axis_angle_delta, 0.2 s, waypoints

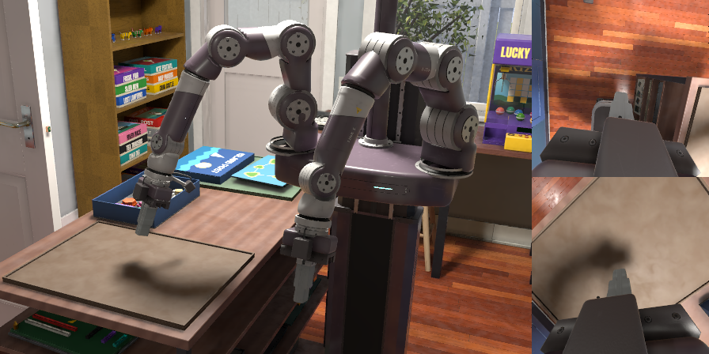R 312 -481 99, 30 -17 -94, -49 -87 0, 0. L 486 -4 129, 29 -2 -96, -7 -100 0, 0. Base. Camera 1451 322 738, -87 -36 -34, -39 92 2

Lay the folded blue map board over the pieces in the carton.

right position: 5.0 3.0 0.0; rotation: -0.06 -0.27 0.96 7.3; gripper: 0.0
left position: 1.0 -1.3 -0.9; rotation: -0.16 -0.97 -0.20 2.5; gripper: 0.0
base: 0.0 0.0 0.0
